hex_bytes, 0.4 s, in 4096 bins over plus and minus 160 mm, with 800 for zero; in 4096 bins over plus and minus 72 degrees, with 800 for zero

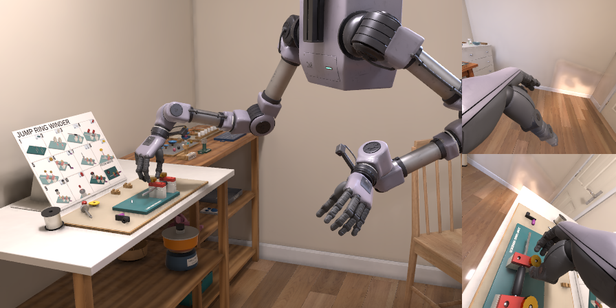R -275 523 1826, -1 100 1, -61 1 -79, 32, tips 15 23 124, 23 70 125, 5 70 125, -11 40 66, -27 38 59. L 212 454 1224, -71 69 -17, -6 17 98, 96, tips 15 12 123, 26 -105 124, 5 -106 125, -16 -106 122, -40 -102 103. Base. Camera 619, 0 24 97, 100 2 0

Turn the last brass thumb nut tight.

7FD7EF8008087FD295AAF800800800800800800800800800800800800800800800800800800800800800000800800800800800800800800800800800800800800800800800800
